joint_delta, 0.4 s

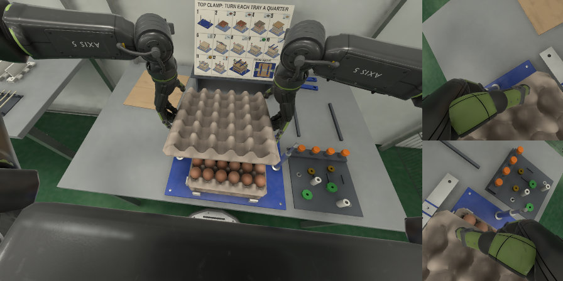R joints 92 39 -88 113 -90 95 -11, 424 -105 1022, 7 56 -83, -4 -83 -56, 26, tips 80 53 99, 20 96 124, 4 91 125, -12 90 122, -68 93 98. L joints 108 41 -108 114 -82 80 -15, 424 117 1021, 6 -59 -81, 3 -81 59, 22, tips 82 -54 97, 21 -91 125, 4 -91 125, -13 -90 122, -51 -84 107. Torso joints 459. Base. Camera 91 7 1412, 50 5 -86, 10 -99 0

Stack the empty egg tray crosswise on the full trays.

R500500500500500500500497t501500499i501492502m500499500r500499500l500500500 L500500500500500500501501t501500500i500500500m500500500l500500500 B488486498
